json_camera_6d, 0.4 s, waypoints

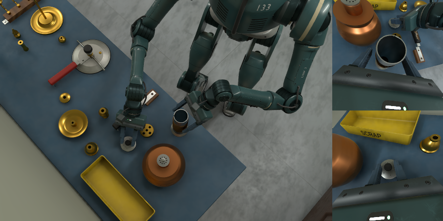R -152 123 1276, -18 90 39, -97 -23 9, 34. L 56 35 1223, -64 49 59, -39 -87 30, 83. Base. Camera 2047, -1 -32 -95
{"right": {"position": [-0.152, 0.123, 1.276], "rotation": [-0.170, 0.360, -0.917, -0.969, -0.229, 0.090], "gripper": 0.034}, "left": {"position": [0.056, 0.035, 1.223], "rotation": [-0.657, 0.040, -0.753, -0.394, -0.870, 0.297], "gripper": 0.083}, "base": [0.000, 0.000, 0.000]}

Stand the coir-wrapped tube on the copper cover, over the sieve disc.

{"right": {"position": [-0.152, 0.124, 1.281], "rotation": [-0.170, 0.359, -0.918, -0.969, -0.229, 0.090], "gripper": 0.034}, "left": {"position": [0.039, 0.044, 1.228], "rotation": [-0.657, 0.038, -0.753, -0.394, -0.869, 0.300], "gripper": 0.077}, "base": [0.000, 0.000, 0.000]}
